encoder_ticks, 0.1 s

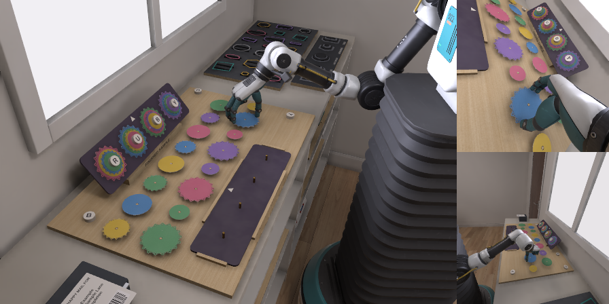R joints 19 3 96 17 -79 -22, 535 -204 36, 1 0 -100, 92 40 1, 72, tips 15 3 125, 24 89 125, 7 91 125, -10 42 56, -22 41 51. Torso joints 382. Base. Camera 580 930 756, 0 -79 -61, -100 -2 2
2268,2082,3138,2244,1148,1801,72,15,3,125,24,89,125,7,91,125,-10,42,56,-22,41,51,382,0,0,2048

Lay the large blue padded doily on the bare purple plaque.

2266,2081,3143,2242,1145,1802,58,16,20,124,24,83,125,6,82,124,-10,43,56,-21,41,52,382,0,0,2048
